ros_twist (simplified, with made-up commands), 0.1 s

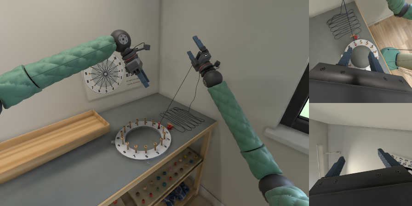R 948 -286 444, 71 32 63, 67 -3 -74, 100. L 821 -37 302, -4 -49 -87, -100 8 1, 50. Base. Head -6 28. Camera 156 -10 547, 88 -9 -47, -10 -100 0

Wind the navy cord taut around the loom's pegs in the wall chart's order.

right_twist: {linear: {x: 0.018, y: -0.092, z: 0.189}, angular: {x: 0.56, y: 0.43, z: 0.29}}
right_gripper: {position: 0.100}
left_twist: {linear: {x: 0.109, y: -0.243, z: 0.043}, angular: {x: 0.00, y: 0.00, z: 0.00}}
left_gripper: {position: 0.050}
cmd_vel: {linear: {x: 0.000, y: 0.000}, angular: {z: 0.00}}
head: {pan: 0.00, tilt: 0.00}
